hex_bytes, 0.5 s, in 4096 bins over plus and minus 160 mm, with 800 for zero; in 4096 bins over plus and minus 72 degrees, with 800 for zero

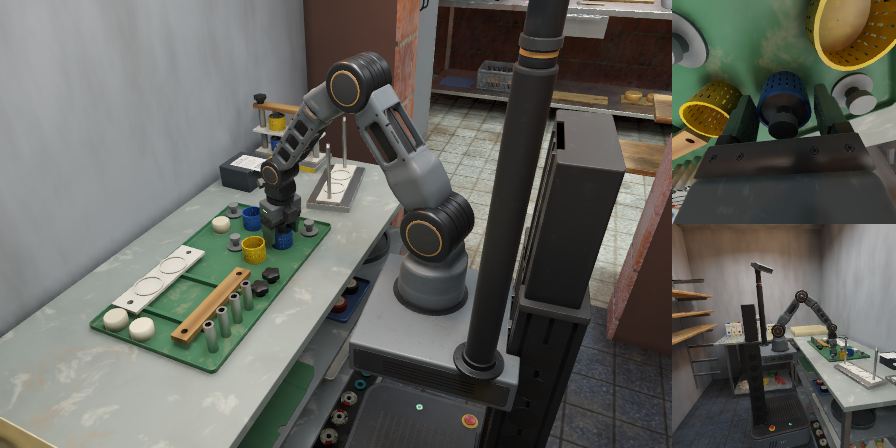R -160 729 1086, -8 99 7, 71 0 70, 68. Base. Camera 1575, -1 55 84, 100 2 0

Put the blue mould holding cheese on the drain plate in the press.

81780D7318008008006A8800800800
